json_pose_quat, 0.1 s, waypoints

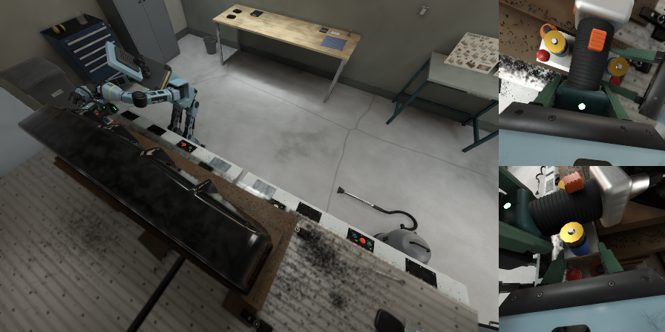R 619 -129 309, -1 79 -62, 100 1 0, 56. L 567 -83 347, 31 5 -95, 14 -99 0, 70. Base. Camera 936 1483 1383, -43 -25 -87, -50 86 1
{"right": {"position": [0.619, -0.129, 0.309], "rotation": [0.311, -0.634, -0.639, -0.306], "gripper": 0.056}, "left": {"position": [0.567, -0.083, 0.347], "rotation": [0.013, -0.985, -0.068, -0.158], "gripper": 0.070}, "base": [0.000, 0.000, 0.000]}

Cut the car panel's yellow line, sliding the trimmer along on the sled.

{"right": {"position": [0.621, -0.134, 0.307], "rotation": [0.307, -0.640, -0.634, -0.308], "gripper": 0.016}, "left": {"position": [0.558, -0.082, 0.388], "rotation": [0.012, -0.985, -0.065, -0.160], "gripper": 0.060}}
